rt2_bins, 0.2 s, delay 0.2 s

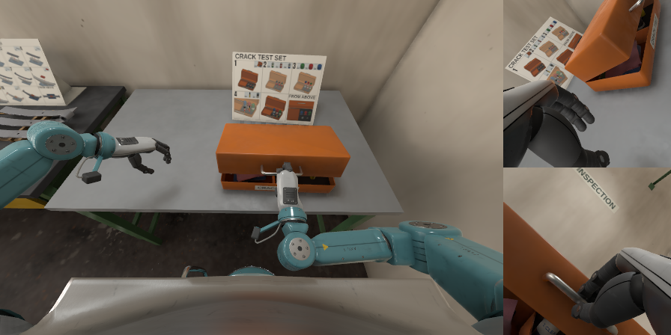R 408 -87 975, 80 -4 -60, 60 -3 80, 1, tips 15 38 125, 21 53 126, 4 54 126. L 442 294 973, 6 -6 -100, -71 70 -9, 40, tips 15 -19 124, 21 -75 125, 4 -74 125. Base. Head 0 54. Camera 127 0 1399, 58 0 -81, 0 -100 0

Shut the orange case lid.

0 126 128 120 127 124 127 253 128 128 128 128 128 128 128 128 128 128 128 128 128 128 128 148 128 128 128 128 128 128 128 128 128 128 128 128 128 128
